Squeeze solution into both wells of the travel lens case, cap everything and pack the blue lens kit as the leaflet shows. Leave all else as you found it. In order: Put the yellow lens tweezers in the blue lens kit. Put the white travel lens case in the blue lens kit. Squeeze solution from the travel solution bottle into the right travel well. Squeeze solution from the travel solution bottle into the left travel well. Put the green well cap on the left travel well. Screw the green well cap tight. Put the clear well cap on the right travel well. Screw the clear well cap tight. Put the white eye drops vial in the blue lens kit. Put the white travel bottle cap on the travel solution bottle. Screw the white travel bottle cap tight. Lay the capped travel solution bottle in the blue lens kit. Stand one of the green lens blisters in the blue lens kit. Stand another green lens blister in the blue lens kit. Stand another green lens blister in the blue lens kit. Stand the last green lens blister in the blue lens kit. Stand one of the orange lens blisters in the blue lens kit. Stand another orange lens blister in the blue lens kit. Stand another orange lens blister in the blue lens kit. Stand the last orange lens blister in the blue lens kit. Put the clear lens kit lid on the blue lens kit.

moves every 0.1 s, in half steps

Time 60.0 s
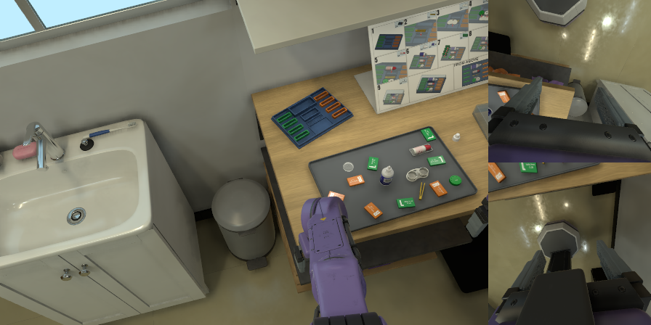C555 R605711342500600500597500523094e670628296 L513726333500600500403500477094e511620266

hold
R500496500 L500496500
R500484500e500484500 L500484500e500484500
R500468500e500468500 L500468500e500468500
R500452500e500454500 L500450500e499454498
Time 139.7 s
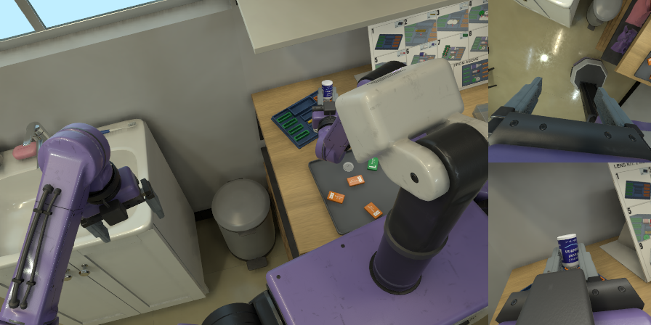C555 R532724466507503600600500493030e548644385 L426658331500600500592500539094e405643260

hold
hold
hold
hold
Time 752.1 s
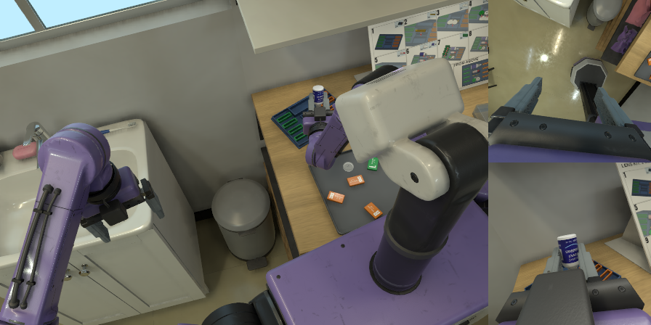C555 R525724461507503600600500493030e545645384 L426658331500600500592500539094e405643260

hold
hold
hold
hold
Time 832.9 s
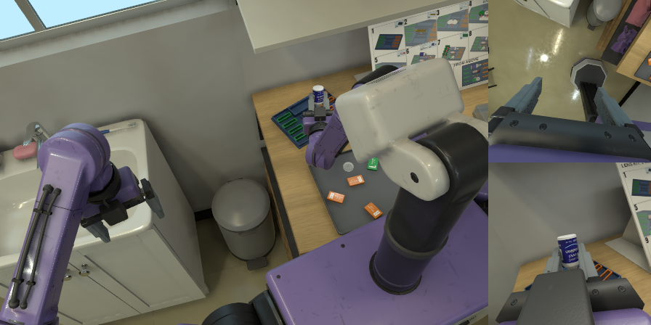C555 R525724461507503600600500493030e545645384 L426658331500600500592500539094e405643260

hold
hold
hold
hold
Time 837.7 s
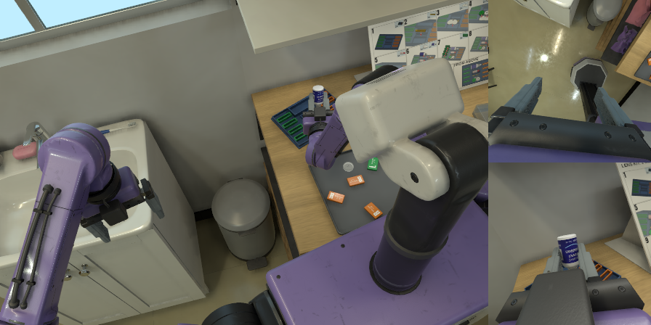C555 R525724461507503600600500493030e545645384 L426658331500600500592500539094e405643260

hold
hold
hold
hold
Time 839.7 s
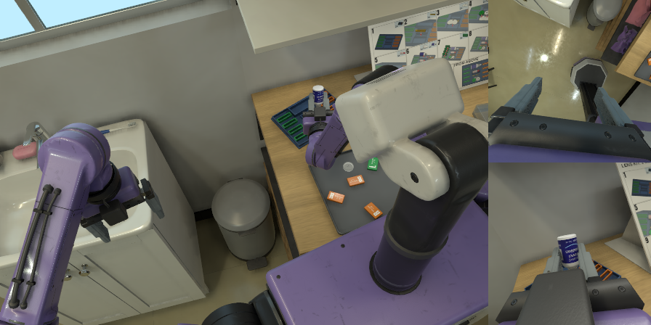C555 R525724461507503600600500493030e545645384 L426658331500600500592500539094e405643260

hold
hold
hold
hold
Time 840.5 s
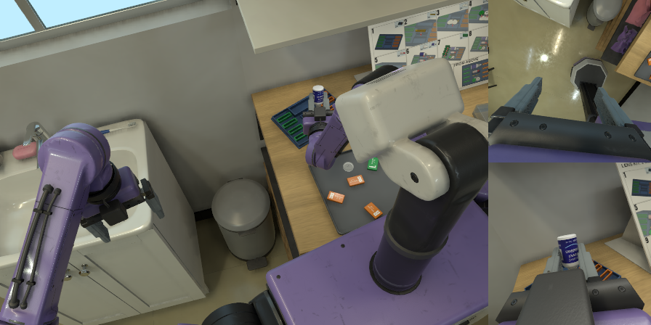C555 R525724461507503600600500493030e545645384 L426658331500600500592500539094e405643260

hold
hold
hold
hold
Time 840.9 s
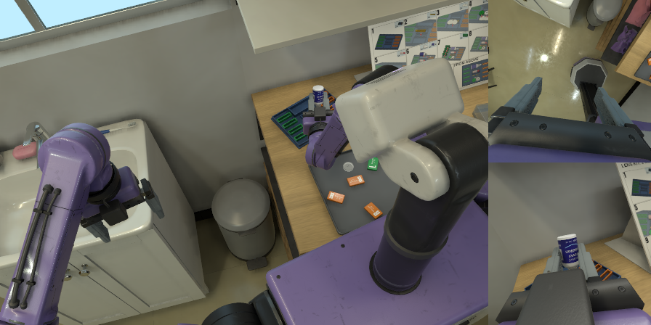C555 R525724461507503600600500493030e545645384 L426658331500600500592500539094e405643260

hold
hold
hold
hold
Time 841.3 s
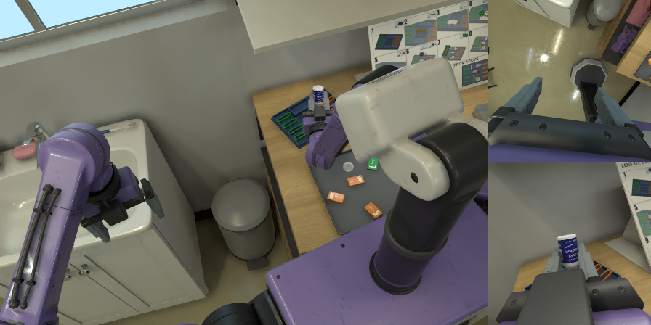C555 R525724461507503600600500493030e545645384 L426658331500600500592500539094e405643260

hold
hold
hold
hold
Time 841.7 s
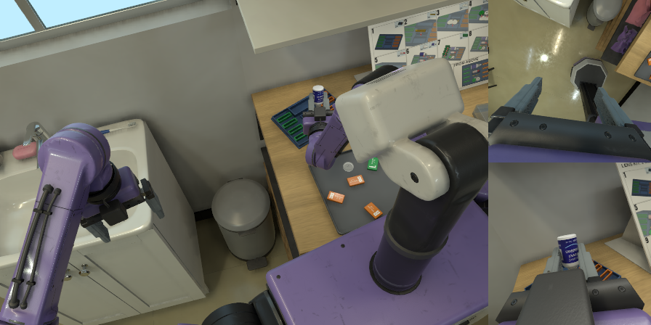C555 R525724461507503600600500493030e545645384 L426658331500600500592500539094e405643260

hold
hold
hold
hold
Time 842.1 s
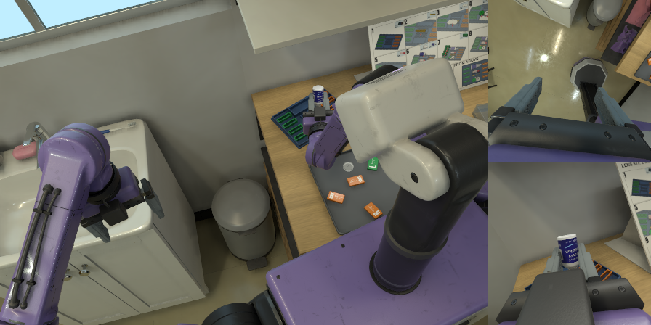C555 R525724461507503600600500493030e545645384 L426658331500600500592500539094e405643260

hold
hold
hold
hold
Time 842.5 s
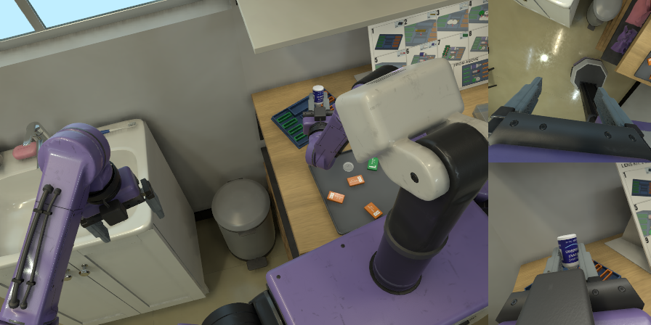C555 R525724461507503600600500493030e545645384 L426658331500600500592500539094e405643260

hold
hold
hold
hold
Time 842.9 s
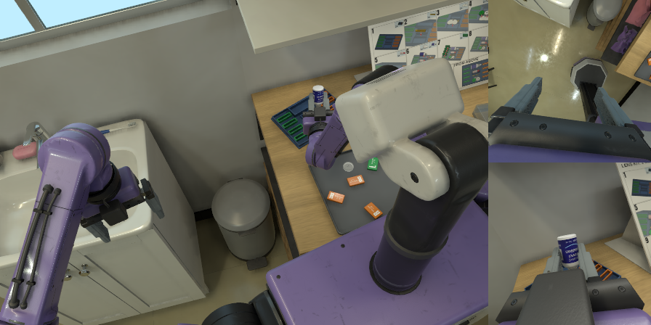C555 R525724461507503600600500493030e545645384 L426658331500600500592500539094e405643260

hold
hold
hold
hold
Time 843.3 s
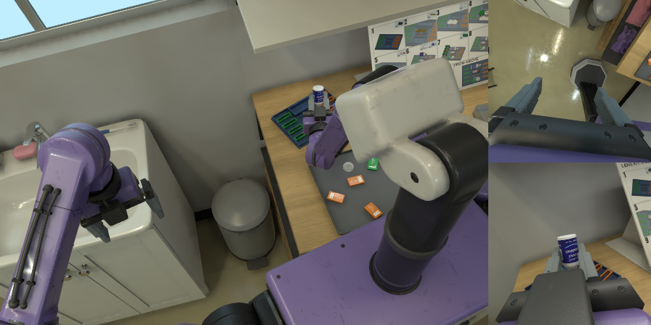C555 R525724461507503600600500493030e545645384 L426658331500600500592500539094e405643260

hold
hold
hold
hold
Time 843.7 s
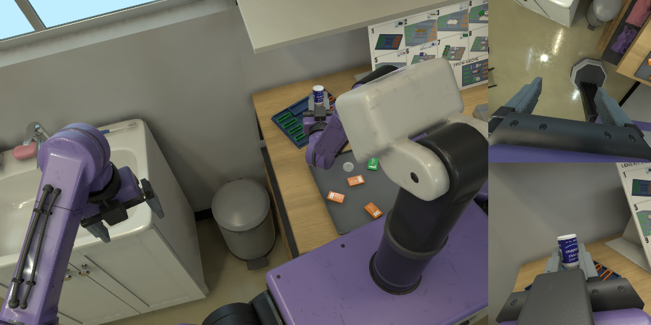C555 R525724461507503600600500493030e545645384 L426658331500600500592500539094e405643260

hold
hold
hold
hold
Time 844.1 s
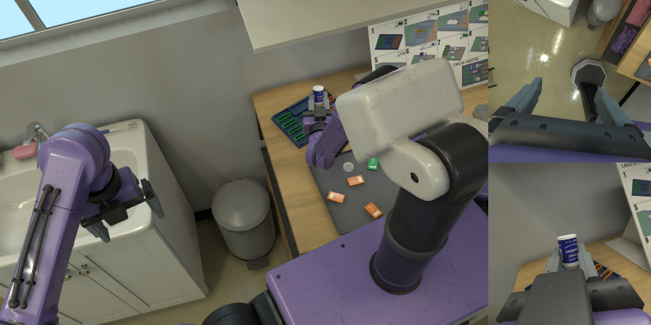C555 R525724461507503600600500493030e545645384 L426658331500600500592500539094e405643260

hold
hold
hold
hold
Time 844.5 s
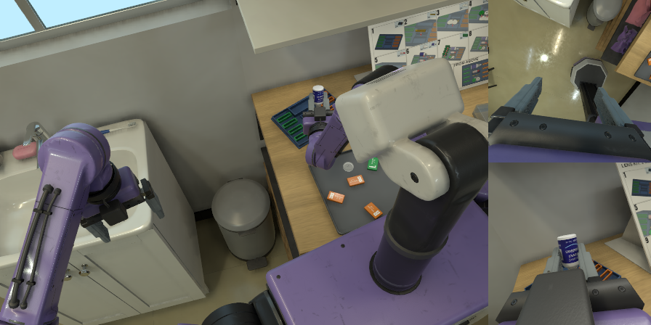C555 R525724461507503600600500493030e545645384 L426658331500600500592500539094e405643260

hold
hold
hold
hold
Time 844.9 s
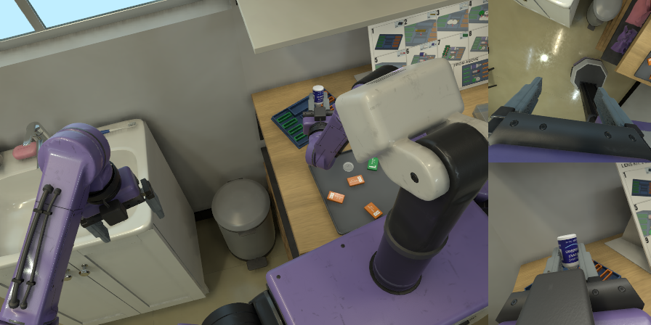C555 R525724461507503600600500493030e545645384 L426658331500600500592500539094e405643260

hold
hold
hold
hold
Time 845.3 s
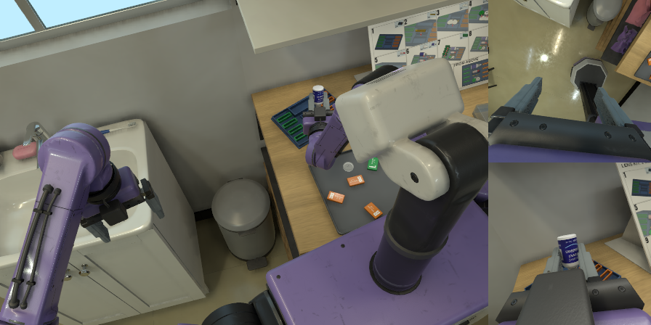C555 R525724461507503600600500493030e545645384 L426658331500600500592500539094e405643260

hold
hold
hold
hold
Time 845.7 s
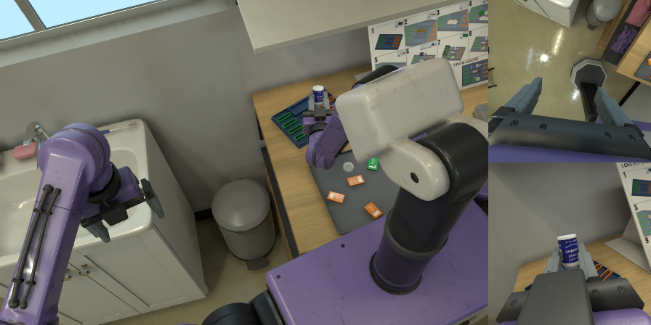C555 R525724461507503600600500493030e545645384 L426658331500600500592500539094e405643260

hold
hold
hold
hold
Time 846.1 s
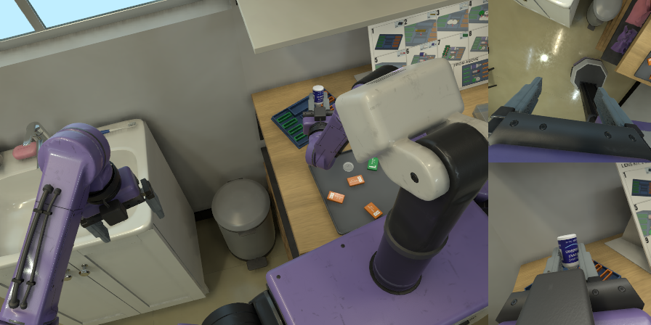C555 R525724461507503600600500493030e545645384 L426658331500600500592500539094e405643260

hold
hold
hold
hold
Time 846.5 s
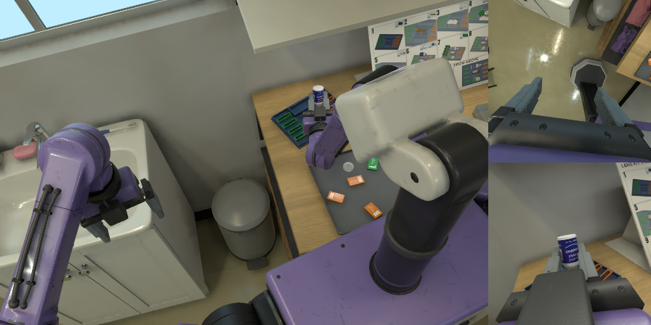C555 R525724461507503600600500493030e545645384 L426658331500600500592500539094e405643260

hold
hold
hold
hold
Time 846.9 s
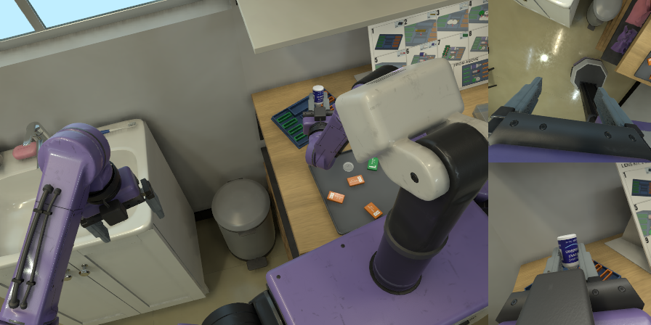C555 R525724461507503600600500493030e545645384 L426658331500600500592500539094e405643260

hold
hold
hold
hold
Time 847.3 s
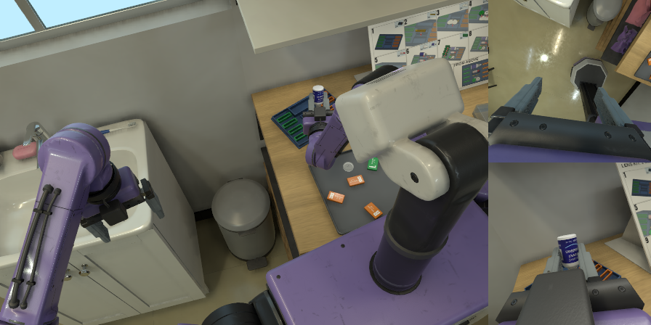C555 R525724461507503600600500493030e545645384 L426658331500600500592500539094e405643260

hold
hold
hold
hold
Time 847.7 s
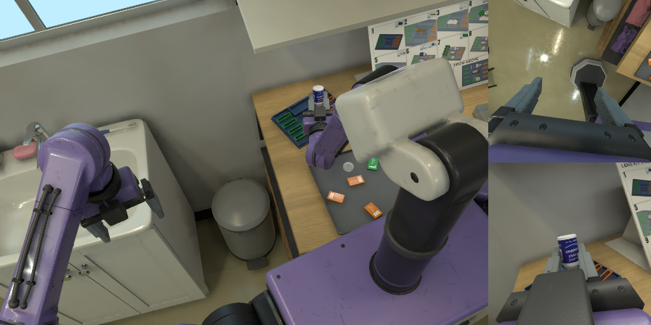C555 R525724461507503600600500493030e545645384 L426658331500600500592500539094e405643260

hold
hold
hold
hold
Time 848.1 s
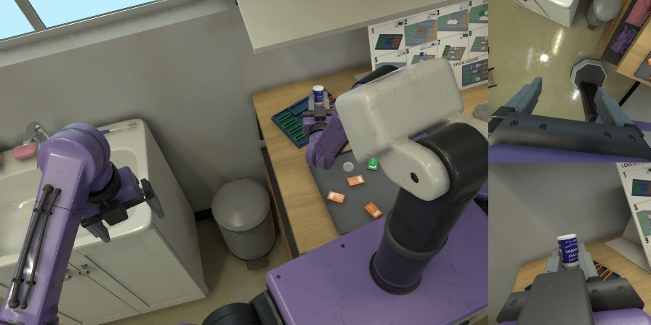C555 R525724461507503600600500493030e545645384 L426658331500600500592500539094e405643260

hold
hold
hold
hold
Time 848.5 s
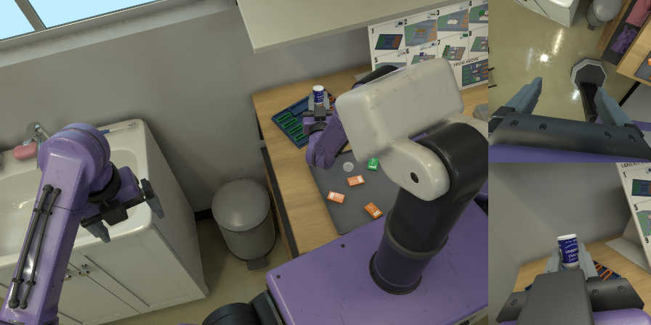C555 R525724461507503600600500493030e545645384 L426658331500600500592500539094e405643260

hold
hold
hold
hold
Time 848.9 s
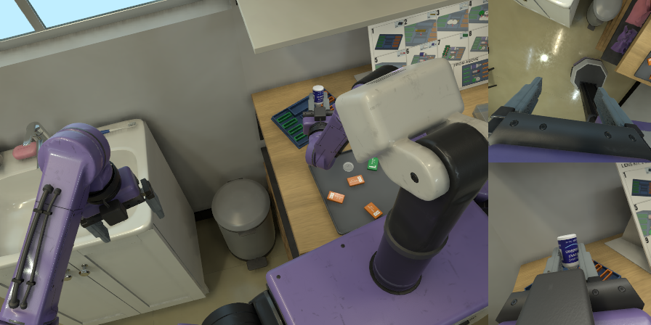C555 R525724461507503600600500493030e545645384 L426658331500600500592500539094e405643260

hold
hold
hold
hold
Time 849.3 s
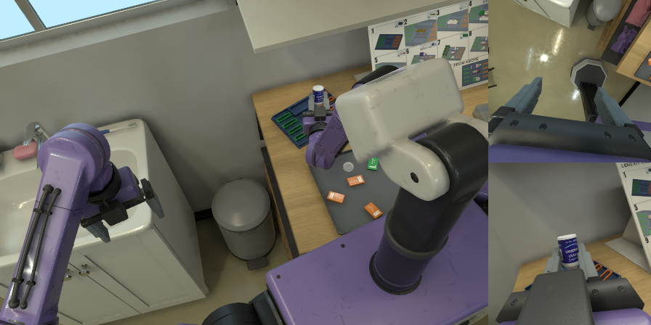C555 R525724461507503600600500493030e545645384 L426658331500600500592500539094e405643260

hold
hold
hold
hold
